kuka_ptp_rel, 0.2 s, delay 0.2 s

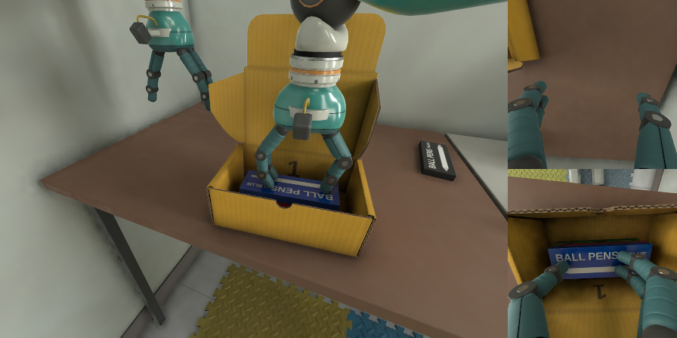R joints 88 21 -78 73 83 -81 -22, 476 32 843, -2 1 -100, -2 100 1, 69, tips 0 -44 145, 12 44 146, -12 41 146. L joints 76 48 -48 60 73 -97 -71, 591 296 920, -1 -1 -100, 8 100 -1, 126, tips 0 76 146, 12 -74 147, -12 -74 147. Torso joints 477. Base. Head 16 34. Camera 192 24 1049, 80 23 -56, 27 -96 0

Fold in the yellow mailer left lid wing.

R: PTP_REL {A1 -0.05, A2 -0.39, A3 -0.06, A4 -0.71, A5 0.20, A6 -0.17, A7 -0.41}
R: GRIP(74.5)
L: PTP_REL {A1 -3.65, A2 4.95, A3 0.05, A4 11.44, A5 2.25, A6 -0.50, A7 9.27}
